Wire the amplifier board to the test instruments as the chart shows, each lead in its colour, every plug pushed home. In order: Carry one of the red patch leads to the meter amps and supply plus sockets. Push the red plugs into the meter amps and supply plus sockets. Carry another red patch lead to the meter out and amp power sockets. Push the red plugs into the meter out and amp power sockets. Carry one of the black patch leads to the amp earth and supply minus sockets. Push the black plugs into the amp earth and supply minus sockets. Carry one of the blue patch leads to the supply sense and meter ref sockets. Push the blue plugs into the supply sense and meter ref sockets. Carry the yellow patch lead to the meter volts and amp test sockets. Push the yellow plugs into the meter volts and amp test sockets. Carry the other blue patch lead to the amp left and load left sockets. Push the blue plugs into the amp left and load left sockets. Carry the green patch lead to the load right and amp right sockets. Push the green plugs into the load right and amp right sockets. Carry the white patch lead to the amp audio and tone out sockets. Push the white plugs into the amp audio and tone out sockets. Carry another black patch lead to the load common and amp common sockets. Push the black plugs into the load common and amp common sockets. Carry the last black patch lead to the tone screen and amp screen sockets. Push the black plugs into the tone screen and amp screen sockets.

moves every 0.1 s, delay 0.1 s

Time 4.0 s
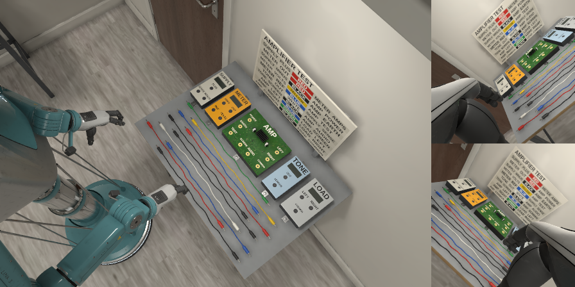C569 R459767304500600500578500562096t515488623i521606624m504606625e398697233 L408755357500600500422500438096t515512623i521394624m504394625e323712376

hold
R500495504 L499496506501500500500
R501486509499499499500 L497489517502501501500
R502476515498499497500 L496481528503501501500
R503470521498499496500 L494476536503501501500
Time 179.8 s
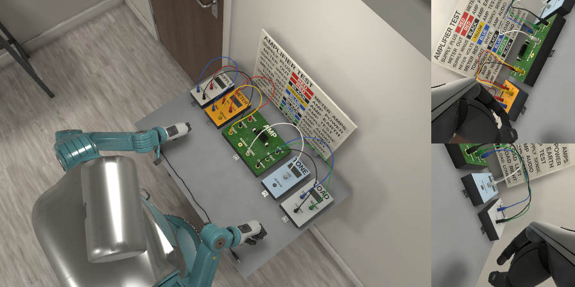C569 R533813278539586467580486558006t515532624i515562625m506544574e474803217 L464813383509590542411527462006t515468624i515438625m507457574e365788361

R487509496490501498500 L487509495510490513500
R486510495490501497500 L487510494510490514500
R486511495490501497500 L486511493509490514500
R486512495490501497500 L486513492509491514500
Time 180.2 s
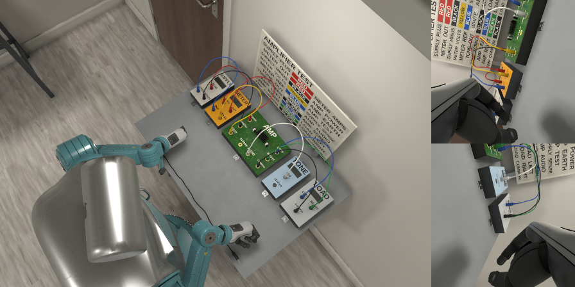C569 R527817276542578454580492559006t515532624i515562625m506544574e471803217 L457817381484582554414516452006t515468624i515438625m507457574e372795353

R484513494489501496500 L485515491510492515500
R482515494488501496500 L483516488510493515500
R480519493487500496500 L480519483510494514500
R479521492487500495500 L479521480510495514500e500503485
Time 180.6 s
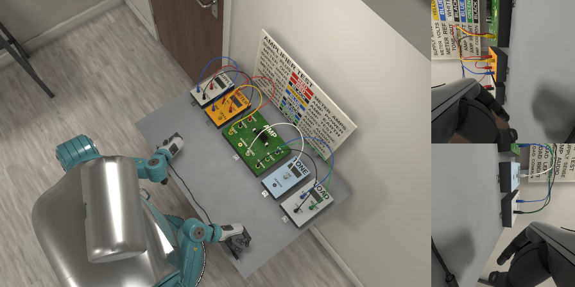C569 R520823273546567441581497559006t515532624i515562625m506544574e467803217 L449823377461568562418505443006t515468624i515438625m507457574e376799345

R481520493489500495500 L481520479509497511500e497502483
R484517495491500496500 L485517481507499508500e493502476
R491510497 L491510488e494501480
R497503498 L497503496501500502500
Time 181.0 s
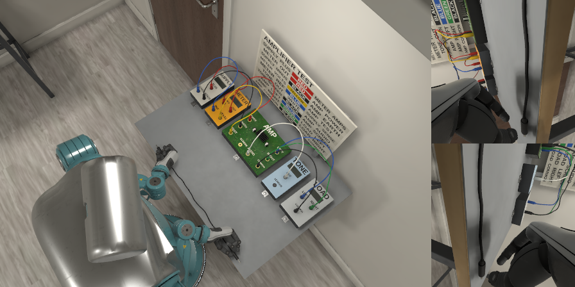C569 R513830270550554432581500559006t515532624i515562625m506544574e463802216 L441830368450554568419500441006t515468624i515438625m507457574e375800337

R500501500500500500500 L500501500
hold
hold
R502505498 L498505502
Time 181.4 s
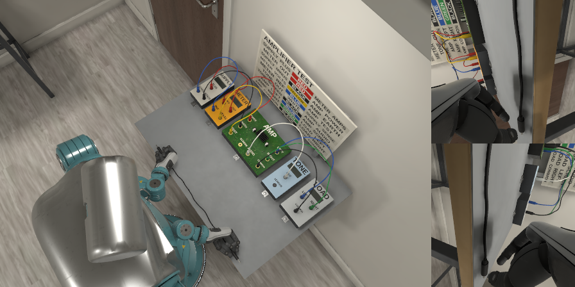C569 R513830269550553432581500559006t515532624i515562625m506544574e462802216 L441831368450553568419500441006t515468624i515438625m507457574e375800335

R503511496 L496510504500501499500
R503512496 L497511504
R502509498 L498509502
R501507499 L499507501
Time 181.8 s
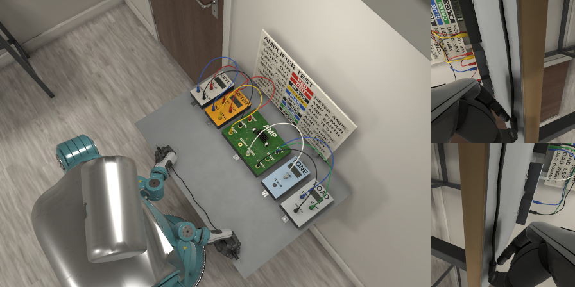C569 R514835268550553432581500559006t515532624i515562625m506544574e463802215 L440835369451553569419500441006t515468624i515438625m507457574e373799336

R500505500 L500505500
hold
hold
Rt501504499i501496499m500500499 Lt501498500i501503500
Rt501509498i501492498m500500497 Lt501493498i501507498m500500498
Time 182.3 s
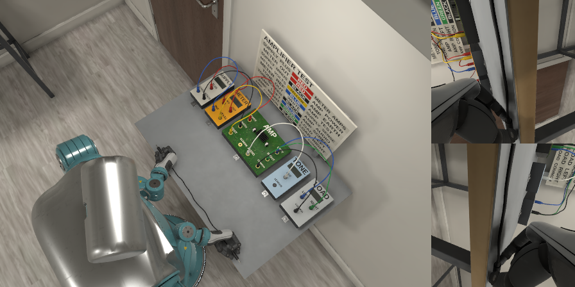C569 R514836268550553432581500559006t515532624i515562625m506544574e463802215 L440836369451553569419501441006t515468624i515438625m507457574e373799336

Rt502512497i502489497 Lt502488497i502512496m500500497
Rm500500497 Lt501489497i502512496m500500497
Ri502490497m500500497 Lm500500497
Rt501509497m500500497 Lm500500497
